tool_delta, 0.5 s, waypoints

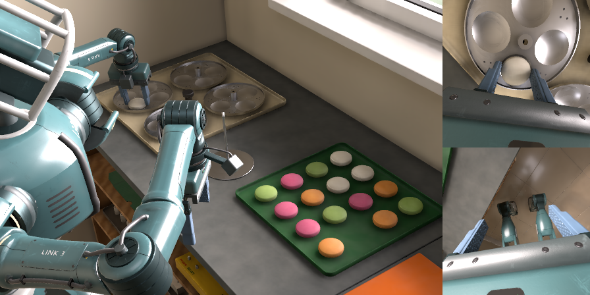R -118 830 1025, 0 100 0, -19 0 -98, 110. L -338 1034 1830, 4 98 17, 98 -1 -20, 52. Base. Camera 1824, -5 55 83, 100 9 0

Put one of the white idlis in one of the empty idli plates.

R500500500 L500501502500500500512 B500500500
